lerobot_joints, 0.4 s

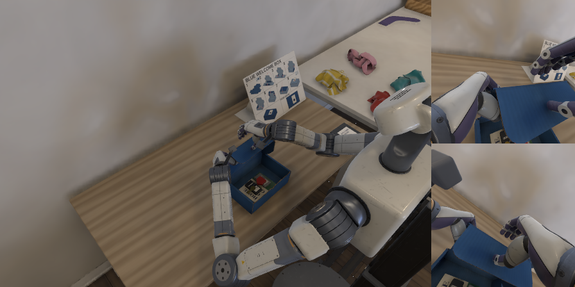R joints 46 5 -53 113 -1 -104 51, 543 28 259, 28 1 -96, 96 3 28, 50, tips 14 12 125, 21 77 125, 4 77 125, -12 77 121, -28 79 109. L joints 27 37 -33 106 60 -49 55, 560 75 173, -6 -81 -59, -100 0 9, 5, tips 13 -28 124, 20 -47 124, 4 -48 124, -12 -48 121, -27 -51 108. Torso joints 730. Base. Camera -41 718 1169, 52 -46 -72, -66 -75 1
{"right_j1.pos": 46.4, "right_j2.pos": 5.2, "right_j3.pos": -52.5, "right_j4.pos": 113.2, "right_j5.pos": -1.5, "right_j6.pos": -103.7, "right_j7.pos": 51.1, "right_grip.pos": 52, "right_thumb_x.pos": 14.0, "right_thumb_y.pos": 12.0, "right_thumb_z.pos": 124.7, "right_index_x.pos": 21.4, "right_index_y.pos": 76.5, "right_index_z.pos": 125.0, "right_middle_x.pos": 4.0, "right_middle_y.pos": 76.8, "right_middle_z.pos": 125.4, "right_ring_x.pos": -12.0, "right_ring_y.pos": 77.4, "right_ring_z.pos": 121.2, "right_little_x.pos": -27.5, "right_little_y.pos": 79.0, "right_little_z.pos": 109.0, "left_j1.pos": 26.9, "left_j2.pos": 36.8, "left_j3.pos": -33.3, "left_j4.pos": 105.6, "left_j5.pos": 60.0, "left_j6.pos": -48.8, "left_j7.pos": 55.4, "left_grip.pos": 5, "left_thumb_x.pos": 12.9, "left_thumb_y.pos": -27.9, "left_thumb_z.pos": 123.5, "left_index_x.pos": 20.1, "left_index_y.pos": -46.8, "left_index_z.pos": 124.3, "left_middle_x.pos": 4.5, "left_middle_y.pos": -48.2, "left_middle_z.pos": 123.9, "left_ring_x.pos": -11.9, "left_ring_y.pos": -48.5, "left_ring_z.pos": 120.5, "left_little_x.pos": -27.4, "left_little_y.pos": -51.2, "left_little_z.pos": 108.5, "t1.pos": 729.7, "forward.pos": 0.0, "left.pos": 0.0, "turn_left.pos": 0.0}

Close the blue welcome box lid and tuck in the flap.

{"right_j1.pos": 56.1, "right_j2.pos": 2.8, "right_j3.pos": -49.0, "right_j4.pos": 96.3, "right_j5.pos": 24.2, "right_j6.pos": -110.5, "right_j7.pos": 52.5, "right_grip.pos": 50, "right_thumb_x.pos": 16.5, "right_thumb_y.pos": 14.6, "right_thumb_z.pos": 124.5, "right_index_x.pos": 21.8, "right_index_y.pos": 76.5, "right_index_z.pos": 125.0, "right_middle_x.pos": 4.0, "right_middle_y.pos": 76.9, "right_middle_z.pos": 125.4, "right_ring_x.pos": -12.0, "right_ring_y.pos": 77.4, "right_ring_z.pos": 121.2, "right_little_x.pos": -27.4, "right_little_y.pos": 79.1, "right_little_z.pos": 109.3, "left_j1.pos": 27.1, "left_j2.pos": 36.7, "left_j3.pos": -33.3, "left_j4.pos": 105.3, "left_j5.pos": 60.0, "left_j6.pos": -48.8, "left_j7.pos": 55.3, "left_grip.pos": 0, "left_thumb_x.pos": 14.3, "left_thumb_y.pos": -57.7, "left_thumb_z.pos": 112.6, "left_index_x.pos": 19.4, "left_index_y.pos": -34.7, "left_index_z.pos": 119.3, "left_middle_x.pos": 4.4, "left_middle_y.pos": -42.1, "left_middle_z.pos": 120.8, "left_ring_x.pos": -11.0, "left_ring_y.pos": -42.4, "left_ring_z.pos": 117.5, "left_little_x.pos": -27.2, "left_little_y.pos": -51.8, "left_little_z.pos": 108.6, "t1.pos": 729.3, "forward.pos": 0.0, "left.pos": 0.1, "turn_left.pos": 0.0}
